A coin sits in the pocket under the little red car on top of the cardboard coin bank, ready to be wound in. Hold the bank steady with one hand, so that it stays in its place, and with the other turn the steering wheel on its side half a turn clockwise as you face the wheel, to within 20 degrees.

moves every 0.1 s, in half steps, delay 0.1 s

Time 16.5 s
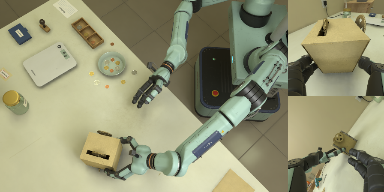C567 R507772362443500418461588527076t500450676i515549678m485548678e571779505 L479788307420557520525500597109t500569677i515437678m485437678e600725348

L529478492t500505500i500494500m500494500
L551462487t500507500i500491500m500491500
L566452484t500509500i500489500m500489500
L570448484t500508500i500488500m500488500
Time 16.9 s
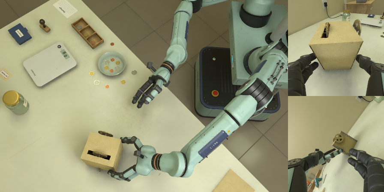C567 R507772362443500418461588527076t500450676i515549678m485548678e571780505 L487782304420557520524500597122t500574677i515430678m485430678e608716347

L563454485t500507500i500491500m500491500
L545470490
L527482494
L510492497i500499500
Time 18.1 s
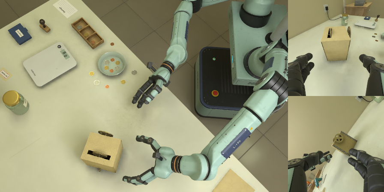C567 R507772362443500418461588527076t500450676i515549678m485548678e571779505 L499773301420557520525500597141t500583677i515419678m485419678e615709348

hold
hold
hold
hold
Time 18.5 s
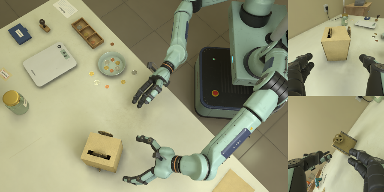C567 R507772362443500418461588527076t500450676i515549678m485548678e571779505 L499773301420557520525500597141t500583677i515419678m485419678e615710348

done
